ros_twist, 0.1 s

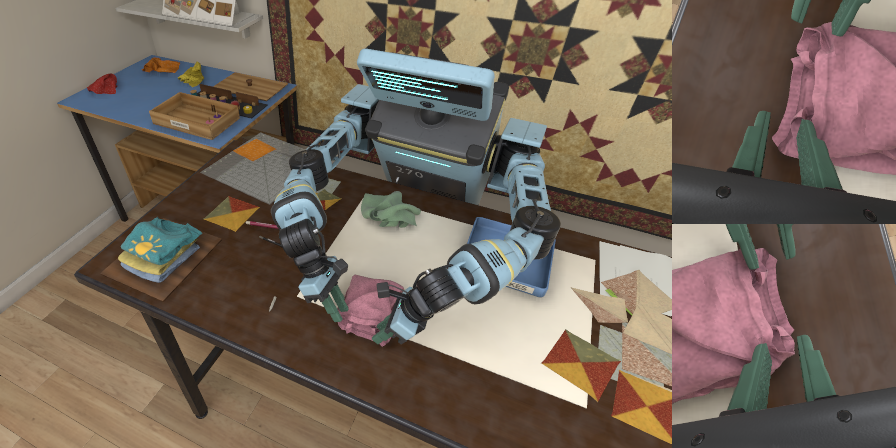R 700 -3 54, 9 51 -85, 99 5 13, 25. L 701 102 42, 13 -50 -86, -99 -11 -9, 26. Base. Camera 1247 284 900, -65 -35 -68, -46 89 -1

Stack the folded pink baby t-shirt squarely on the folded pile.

right_twist: {linear: {x: 0.047, y: 0.009, z: 0.042}, angular: {x: 0.00, y: -0.17, z: -0.03}}
right_gripper: {position: 0.031}
left_twist: {linear: {x: 0.056, y: 0.004, z: 0.037}, angular: {x: 0.01, y: -0.16, z: 0.04}}
left_gripper: {position: 0.031}
cmd_vel: {linear: {x: 0.000, y: 0.000}, angular: {z: 0.00}}
